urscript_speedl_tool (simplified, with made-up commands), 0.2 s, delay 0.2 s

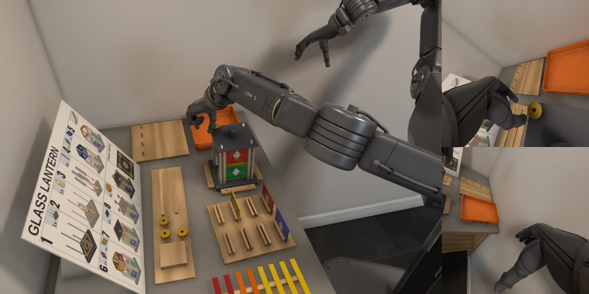R 283 445 961, 0 100 0, -85 0 53, 81, tips 13 -10 103, 18 89 104, 3 90 105, -11 90 102, -24 88 86. L -53 534 730, 0 100 0, 85 0 -52, 16, tips 13 -20 104, 12 -59 105, 5 -37 62, -8 -34 55, -18 -32 49. Base. Camera 695, -1 64 77, 100 1 0

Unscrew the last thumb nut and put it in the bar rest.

right: speedl(in_tool([0.002, 0.001, 0.000, 0.00, 0.00, 0.00]), a=5)
right: rq_move(0)
right: set_thumb([0.000, 0.000, 0.000])
right: set_index([0.000, 0.000, 0.000])
right: set_middle([0.000, 0.000, 0.000])
right: set_ring([0.000, 0.000, 0.000])
right: set_little([0.000, 0.000, 0.000])
left: speedl(in_tool([0.111, 0.029, -0.001, 0.00, 0.00, 0.00]), a=5)
left: rq_move(206)
left: set_thumb([0.000, 0.000, 0.000])
left: set_index([0.000, 0.000, 0.000])
left: set_middle([0.000, 0.000, 0.000])
left: set_ring([0.000, 0.000, 0.000])
left: set_little([0.000, 0.000, 0.000])
set_base([0.000, 0.000, 0.00])
